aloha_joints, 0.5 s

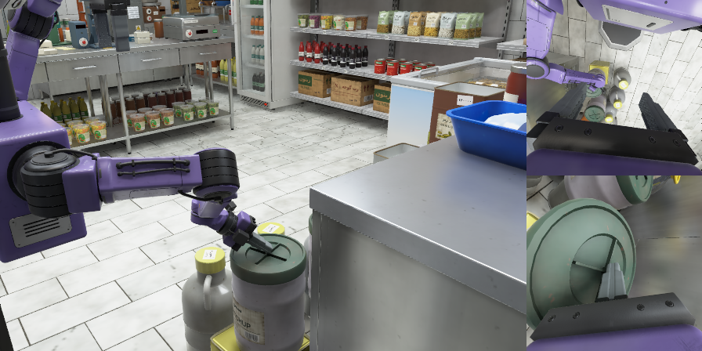R joints 89 25 51 95 6 89 12, 588 -189 619, 68 -39 -62, 53 -32 78, 0. L joints 155 6 86 68 91 149 -167, 287 -35 1190, 0 0 -100, 0 100 0, 94. Torso joints 563. Camera -97 -1075 1301, 56 73 -38, 79 -61 -2
[2.707, 0.099, 1.496, 1.186, 1.595, 2.600, -2.920, 1.00, 1.560, 0.434, 0.897, 1.663, 0.113, 1.560, 0.205, 0.00, 0.563]

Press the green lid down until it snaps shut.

[2.713, 0.101, 1.496, 1.186, 1.595, 2.606, -2.925, 1.00, 1.687, 0.481, 0.909, 1.809, 0.177, 1.626, 0.147, 0.28, 0.562]
